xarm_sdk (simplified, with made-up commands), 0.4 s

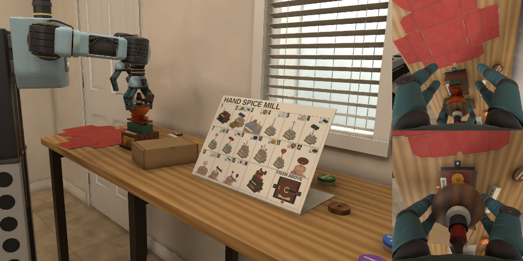R 403 99 185, 0 0 -100, 92 39 0, 76, tips 19 -45 131, 19 47 131, -19 47 131, -19 -45 131. L 369 286 251, 0 0 -100, 98 18 0, 70, tips 19 43 131, 19 -43 131, -19 -42 131, -19 43 131. Base. Camera 148 -1403 406, 32 92 -21, 95 -33 1
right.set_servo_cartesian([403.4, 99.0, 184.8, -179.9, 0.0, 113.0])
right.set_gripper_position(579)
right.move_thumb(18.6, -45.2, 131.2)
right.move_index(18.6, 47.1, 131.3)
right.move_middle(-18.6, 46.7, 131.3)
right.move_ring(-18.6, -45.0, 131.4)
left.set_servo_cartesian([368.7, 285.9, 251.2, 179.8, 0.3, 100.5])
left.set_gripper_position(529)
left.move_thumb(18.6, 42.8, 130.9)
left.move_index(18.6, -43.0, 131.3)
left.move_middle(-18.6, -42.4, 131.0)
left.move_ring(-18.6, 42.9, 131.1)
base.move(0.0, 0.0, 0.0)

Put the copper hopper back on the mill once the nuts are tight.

right.set_servo_cartesian([403.4, 99.5, 184.2, -179.9, -0.1, 113.0])
right.set_gripper_position(708)
right.move_thumb(18.7, -57.2, 131.0)
right.move_index(18.6, 58.6, 131.1)
right.move_middle(-18.6, 58.4, 131.1)
right.move_ring(-18.6, -57.1, 131.2)
left.set_servo_cartesian([368.8, 285.8, 251.2, 179.8, 0.3, 100.5])
left.set_gripper_position(535)
left.move_thumb(18.6, 43.6, 130.5)
left.move_index(18.6, -43.3, 131.3)
left.move_middle(-18.6, -42.1, 130.5)
left.move_ring(-18.6, 42.5, 130.9)
base.move(0.0, -0.1, 0.0)
